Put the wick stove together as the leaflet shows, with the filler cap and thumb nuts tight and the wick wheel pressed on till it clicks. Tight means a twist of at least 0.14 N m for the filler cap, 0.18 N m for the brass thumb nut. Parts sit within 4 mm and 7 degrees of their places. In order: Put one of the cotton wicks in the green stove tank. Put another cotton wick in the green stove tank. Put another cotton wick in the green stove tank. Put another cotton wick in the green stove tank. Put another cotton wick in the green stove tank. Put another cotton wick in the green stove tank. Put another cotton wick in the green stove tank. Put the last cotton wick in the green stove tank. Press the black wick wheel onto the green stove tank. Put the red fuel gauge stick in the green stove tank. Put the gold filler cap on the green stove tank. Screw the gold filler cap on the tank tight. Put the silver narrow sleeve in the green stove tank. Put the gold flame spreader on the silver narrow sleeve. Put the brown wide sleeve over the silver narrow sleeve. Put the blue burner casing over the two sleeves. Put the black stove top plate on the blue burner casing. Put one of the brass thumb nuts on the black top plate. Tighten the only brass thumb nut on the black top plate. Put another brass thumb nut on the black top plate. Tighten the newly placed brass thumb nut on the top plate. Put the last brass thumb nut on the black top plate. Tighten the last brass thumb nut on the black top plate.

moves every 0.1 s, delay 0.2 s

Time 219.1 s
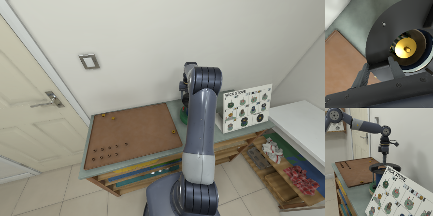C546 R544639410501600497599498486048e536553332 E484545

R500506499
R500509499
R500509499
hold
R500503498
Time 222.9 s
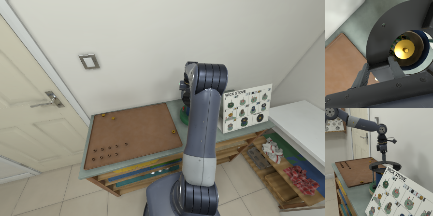C546 R544636410501600508599500488048e536548326 E484545

hold
hold
R500498498499500499500
R500498497
R500498497
hold
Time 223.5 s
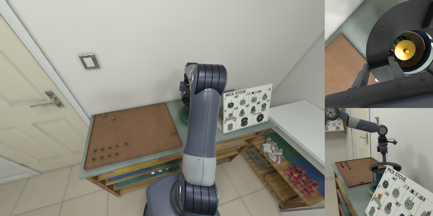C546 R544638411501600507599500487048e536549327 E484545

hold
hold
R500498499
R500499500
R500500499
R501501499
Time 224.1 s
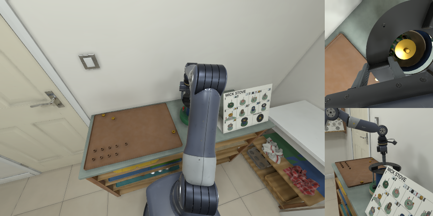C546 R544638410501600507599500487048e536549327 E484545

R501501498
R500501498
R500500499
hold
hold
